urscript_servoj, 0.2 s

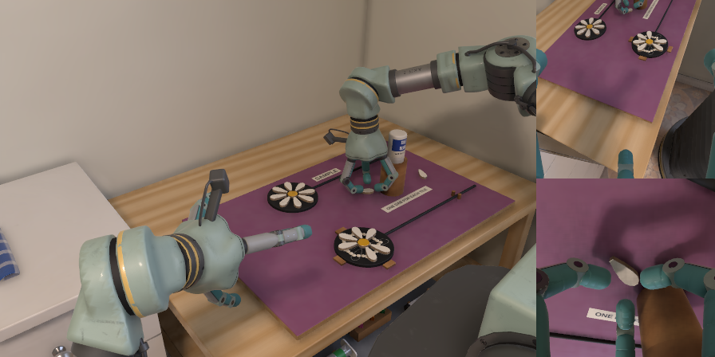R joints 106 40 -123 74 -100 95 -73, 557 -345 825, -11 -6 -99, -30 -95 9, 30, tips 0 -23 133, 20 11 133, -20 11 133. L joints 47 48 -15 132 -109 91 -93, 417 127 1015, 29 -83 -48, -78 -49 39, 142, tips 0 82 147, 71 -41 147, -71 -41 147. Torso joints 248. Base. Camera 12 445 1430, 64 -57 -52, -68 -73 -3
servoj([1.8488, 0.6974, -2.1472, 1.2990, -1.7455, 1.6533, -1.2746]) # right
rq_move(202) # right
set_thumb([0.000, -0.023, 0.133]) # right
set_index([0.020, 0.011, 0.133]) # right
set_middle([-0.020, 0.011, 0.133]) # right
servoj([0.8283, 0.8371, -0.2625, 2.3004, -1.9072, 1.5841, -1.6303]) # left
rq_move(0) # left
set_thumb([0.000, 0.082, 0.147]) # left
set_index([0.071, -0.041, 0.147]) # left
set_middle([-0.071, -0.041, 0.147]) # left
set_torso([0.248])
set_base([0.000, 0.000, 0.0000])

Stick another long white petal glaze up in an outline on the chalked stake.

servoj([1.8243, 0.6983, -2.1428, 1.2971, -1.7480, 1.6311, -1.2635]) # right
set_base([0.000, 0.000, 0.0001])
